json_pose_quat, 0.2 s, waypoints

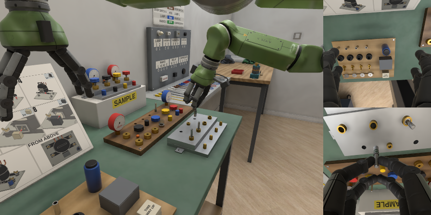R 455 -136 90, 35 0 -94, 0 100 0, 2, tips 18 -10 146, 18 8 146, -18 5 145, -18 -6 145. L 529 323 213, 0 0 -100, 0 -100 0, 126, tips 18 74 147, 18 -74 147, -18 -74 147, -18 74 147. Base. Camera 156 473 323, 55 -76 -35, -81 -59 0
{"right": {"position": [0.455, -0.136, 0.090], "rotation": [0.178, 0.001, 0.984, 0.000], "gripper": 0.002, "thumb": [0.018, -0.010, 0.146], "index": [0.018, 0.008, 0.146], "middle": [-0.018, 0.005, 0.145], "ring": [-0.018, -0.006, 0.145]}, "left": {"position": [0.529, 0.323, 0.213], "rotation": [0.000, 1.000, 0.000, -0.001], "gripper": 0.126, "thumb": [0.018, 0.074, 0.147], "index": [0.018, -0.074, 0.147], "middle": [-0.018, -0.074, 0.147], "ring": [-0.018, 0.074, 0.147]}, "base": [0.000, 0.000, 0.000]}

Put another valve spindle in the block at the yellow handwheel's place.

{"right": {"position": [0.421, -0.139, 0.085], "rotation": [0.175, 0.001, 0.985, -0.001], "gripper": 0.000, "thumb": [0.018, 0.001, 0.141], "index": [0.018, -0.008, 0.138], "middle": [-0.018, -0.008, 0.138], "ring": [-0.018, 0.008, 0.138]}, "left": {"rotation": [0.000, 1.000, 0.000, 0.000]}}
